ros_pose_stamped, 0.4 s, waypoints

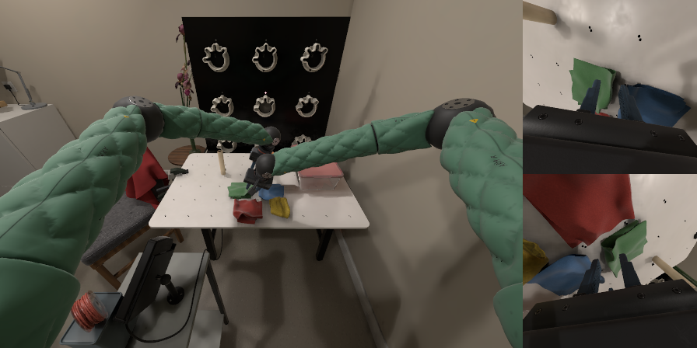R 800 66 72, 39 32 -86, 4 93 36, 33. L 918 61 74, -3 35 -94, -4 -94 -35, 32. Base. Head 2 36. Camera 154 2 636, 80 3 -60, 4 -100 0
right_pose: {position: {x: 0.7997, y: 0.0664, z: 0.0725}, orientation: {x: 0.056, y: 0.964, z: 0.176, w: 0.193}}
right_gripper: {position: 0.0326}
left_pose: {position: {x: 0.9177, y: 0.0614, z: 0.0740}, orientation: {x: -0.984, y: 0.016, z: 0.017, w: 0.179}}
left_gripper: {position: 0.0321}
base: {forward: 0.0000, left: 0.0000, turn_left: 0.000}
head: {pan: 0.035, tilt: 0.630}

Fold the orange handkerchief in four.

right_pose: {position: {x: 0.7934, y: 0.0543, z: 0.0802}, orientation: {x: 0.143, y: 0.962, z: 0.161, w: 0.170}}
right_gripper: {position: 0.0376}
left_pose: {position: {x: 0.9355, y: 0.0658, z: 0.1012}, orientation: {x: -0.988, y: 0.024, z: -0.032, w: 0.148}}
left_gripper: {position: 0.0411}
head: {pan: 0.034, tilt: 0.628}
